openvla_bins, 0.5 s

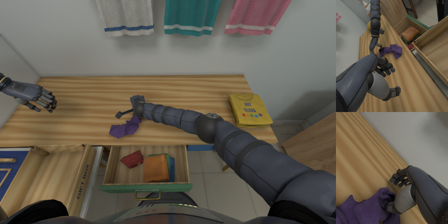R -186 -23 815, -9 38 92, -37 -87 33, 55, tips 15 12 124, 21 82 125, 4 82 125, -13 82 121, -28 84 109. L -534 -12 594, 1 58 81, -100 1 0, 40, tips 15 -19 124, 21 -74 125, 4 -74 125, -12 -75 122, -27 -77 109. Base. Head 0 54. Camera 1464, 0 -58 -81

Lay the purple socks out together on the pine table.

128 127 127 126 127 127 147 128 128 128 128 128 128 128 128 128 128 128 128 128 128 128 128 128 128 128 128 128 106 128 128 128 128 128 128 128 128 128 128 128 128 128 128 128 128 128 128 128 128
